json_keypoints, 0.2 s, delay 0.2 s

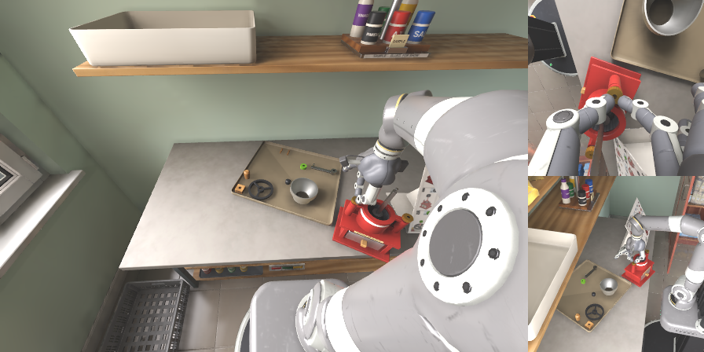R 371 -167 1021, 0 -1 -100, 98 -20 0, 4, tips 0 -14 176, 30 111 167, 0 13 179, -30 111 168. Base. Camera 19 153 1504, 68 -3 -73, -4 -100 0
{"arm": {"points": [370.3, -165.5, 1141.2, 358.8, -164.2, 1021.2, 382.2, -168.9, 1021.3], "thumb": [0.0, -14.1, 176.5], "index": [30.3, 111.1, 167.3], "middle": [0.0, 13.0, 179.0], "ring": [-30.3, 111.0, 168.0]}, "base": [0.0, 0.0, 0.000]}

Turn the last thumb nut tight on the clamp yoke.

{"arm": {"points": [370.9, -163.7, 1138.1, 365.2, -156.4, 1018.0, 377.8, -171.9, 1018.1], "thumb": [0.0, 8.7, 164.9], "index": [30.3, 98.4, 175.1], "middle": [0.0, -22.7, 158.2], "ring": [-30.3, 99.3, 174.7]}}
